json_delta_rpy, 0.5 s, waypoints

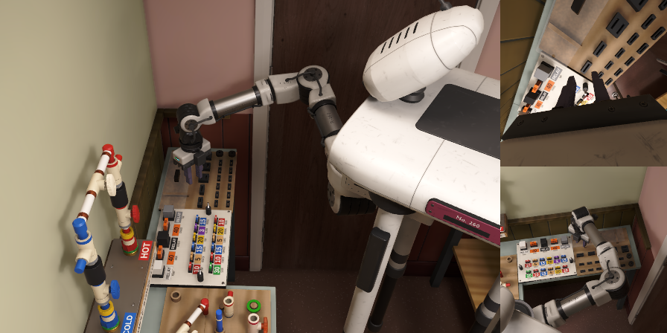R 747 2 110, -1 1 -100, -15 -99 -1, 30. Base. Camera -33 845 1156, 42 -62 -66, -82 -57 1

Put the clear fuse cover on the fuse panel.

{"arm": {"position": {"x": 99.5, "y": -35.1, "z": -34.9}, "rotation": {"roll": -0.1, "pitch": -0.6, "yaw": -35.2}}, "base": {"forward": 0.0, "left": 0.1, "turn_left": 0.0}}
